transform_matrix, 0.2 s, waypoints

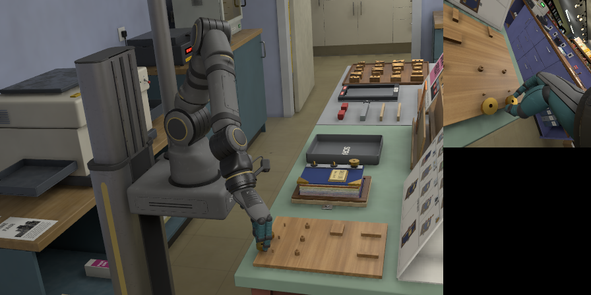R 348 -352 25, 0 0 -100, 64 -77 0, 10, tips 13 23 105, 13 53 105, 6 38 53. Base. Camera 635 -1274 588, -34 88 -34, 94 32 -10
matrix: 0.771 0.636 0.001 0.348 0.636 -0.771 0.002 -0.352 0.002 -0.001 -1.000 0.025; gripper: 0.010; thumb: 0.013 0.023 0.105; index: 0.013 0.053 0.105; middle: 0.006 0.038 0.053
base: 0.000 0.000 0.000

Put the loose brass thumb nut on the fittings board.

matrix: 0.770 0.638 0.000 0.349 0.638 -0.770 0.001 -0.352 0.001 -0.001 -1.000 0.025; gripper: 0.000; thumb: 0.012 0.023 0.105; index: 0.013 0.052 0.105
